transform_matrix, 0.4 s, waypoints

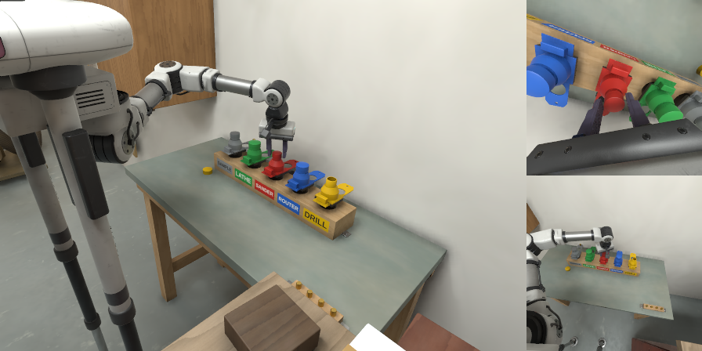R 731 -151 164, 21 10 -97, -45 89 -1, 40. Base. Camera -78 -742 640, 68 54 -49, 64 -77 3
matrix: -0.868 -0.451 0.208 0.731 -0.441 0.893 0.095 -0.151 -0.228 -0.009 -0.974 0.164; gripper: 0.040
base: 0.000 0.000 0.000

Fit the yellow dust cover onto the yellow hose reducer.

matrix: -0.871 -0.447 0.204 0.729 -0.437 0.895 0.093 -0.144 -0.224 -0.008 -0.974 0.185; gripper: 0.060
